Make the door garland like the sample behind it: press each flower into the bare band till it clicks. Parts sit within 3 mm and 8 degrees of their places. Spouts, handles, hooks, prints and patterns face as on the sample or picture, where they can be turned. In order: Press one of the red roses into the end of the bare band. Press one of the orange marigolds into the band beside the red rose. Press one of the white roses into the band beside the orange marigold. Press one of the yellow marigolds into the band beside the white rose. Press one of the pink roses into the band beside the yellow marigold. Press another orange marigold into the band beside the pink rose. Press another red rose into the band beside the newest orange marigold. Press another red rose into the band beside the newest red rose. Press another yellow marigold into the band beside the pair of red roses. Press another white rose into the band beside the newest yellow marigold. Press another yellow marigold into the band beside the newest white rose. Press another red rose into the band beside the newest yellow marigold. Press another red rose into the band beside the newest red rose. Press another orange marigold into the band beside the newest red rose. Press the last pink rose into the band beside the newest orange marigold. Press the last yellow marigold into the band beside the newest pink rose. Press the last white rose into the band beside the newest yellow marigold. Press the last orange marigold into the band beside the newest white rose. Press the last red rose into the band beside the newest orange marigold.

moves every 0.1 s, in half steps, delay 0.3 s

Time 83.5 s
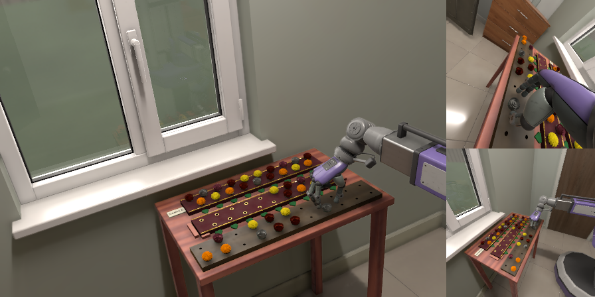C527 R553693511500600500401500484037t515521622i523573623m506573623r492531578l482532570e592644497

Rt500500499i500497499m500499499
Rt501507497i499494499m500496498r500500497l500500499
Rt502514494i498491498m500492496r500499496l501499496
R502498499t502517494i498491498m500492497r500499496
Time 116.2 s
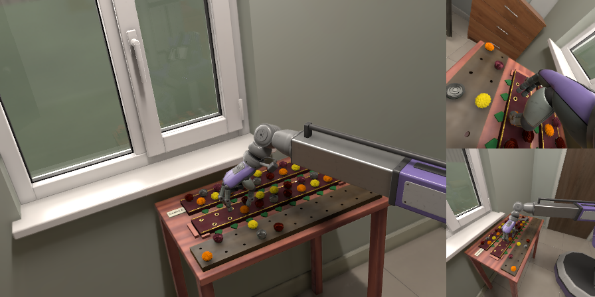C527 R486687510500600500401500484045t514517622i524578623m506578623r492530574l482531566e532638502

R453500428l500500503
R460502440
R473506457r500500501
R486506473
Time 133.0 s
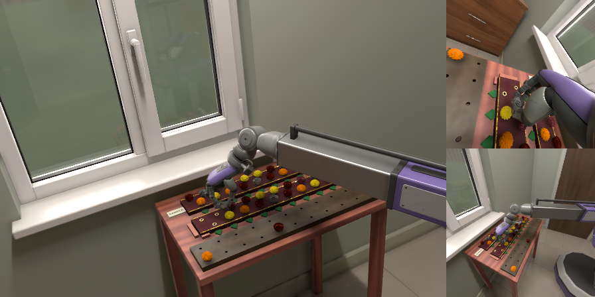C527 R473686518501600500400501510021t515530622i524565623m506566622r492528565l483531557e520637504

R500516500
hold
hold
R502498499
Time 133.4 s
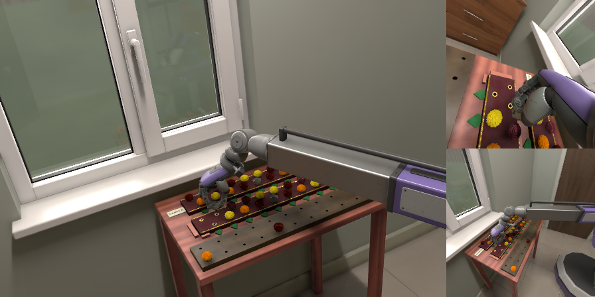C527 R470691522500600500400500510021t515530622i524565623m506566622r492528565l483531557e517642507

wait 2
Rt503524490i498487496m500488495r500501498
R502500499t504526489i498486496m500487495
R504502499t504527489i498485496m500486495l501500500
R504504499t503523491i498487496m499487495
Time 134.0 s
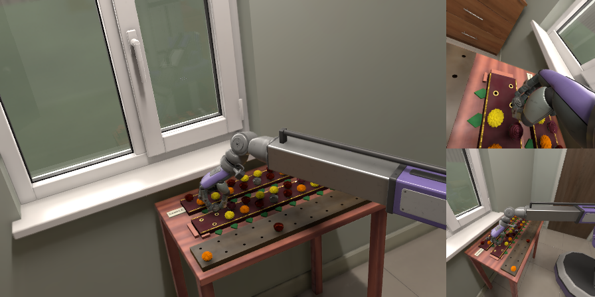C527 R470692522500600500400500510020t515530622i524565623m506566622r492528565l483531557e518642507

R501504497t502518493i498489497m499490496
R501504497
R502504499t503519493
R502506499
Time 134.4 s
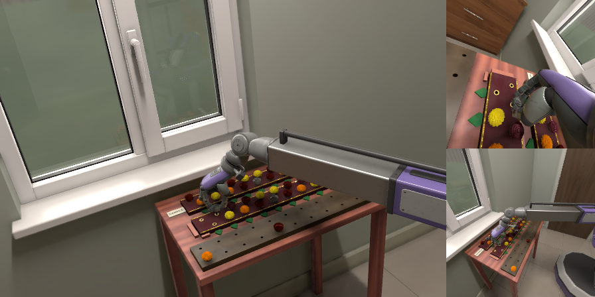C527 R470693522500600500400500510020t515530622i524564623m506565623r492529564l483531556e518643507

R502508499
R502508499
R502508499
R502508499t502521492m500490496
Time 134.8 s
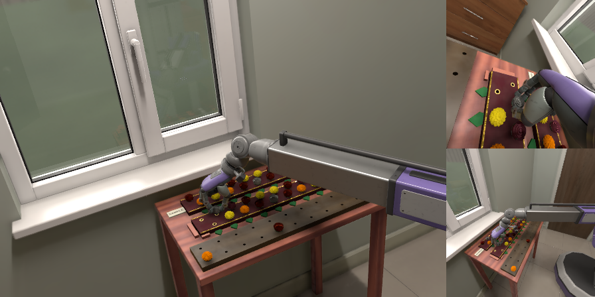C527 R470695522500600500400500510020t515529622i524564623m506565622r492529564l483531556e518645507

R502510499t502523491i498488497m500489496
Rt503526490i498486496m500487495
Rt503527489i498485496
hold
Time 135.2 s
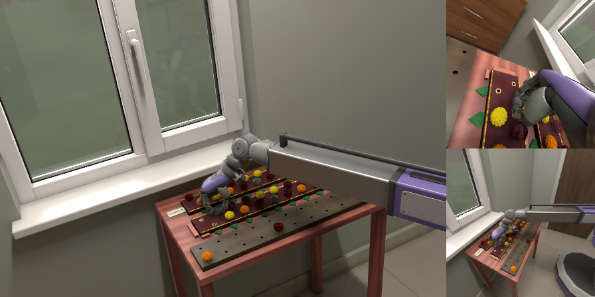C527 R470696522500600500400500510020t515530621i524564623m506565622r492529564l483531556e518646507

hold
R502502499t501514496i498493499m499493498
R502498499t500500499i499500500m499500500r500500501
R502496499t500499500i500501500m500501500r500500501
R502494499i500501500r500500499
R502486499t501500500i500501500m501501500r500500499
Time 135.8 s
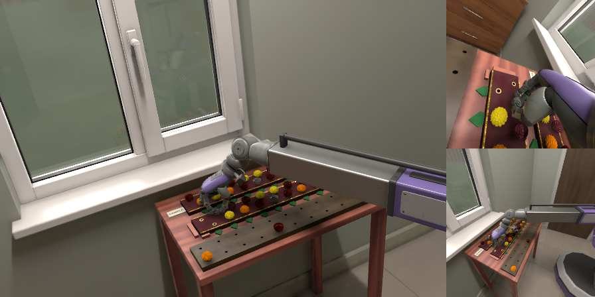C527 R470696522500600500400500510021t515529622i524564623m506565622r492529564l483531556e518646507

R501474497t500500499m500501500
R501466491t500496500i500505500m500505500r500500501l500500501
R501464480t499492500i500509500m500509500r499500505l500500502
R497470458t499491500i500511499m500510500r499501509l499500508
